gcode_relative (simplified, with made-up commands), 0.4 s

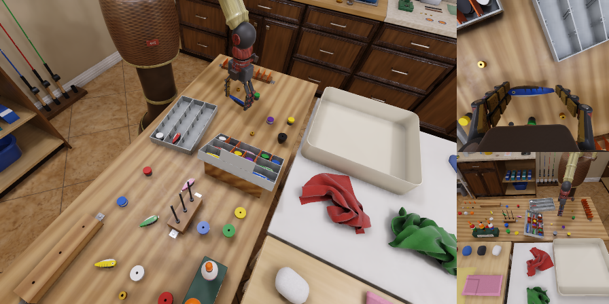R 706 241 71, 0 0 -100, -92 -39 0, 103. Base. Camera 1355 -143 707, -52 29 -81, 43 90 5

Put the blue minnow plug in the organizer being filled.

G91 G1 X-0.6 Y-47.4 Z1.9 A0.4 B0.3 C38.6 S97.5
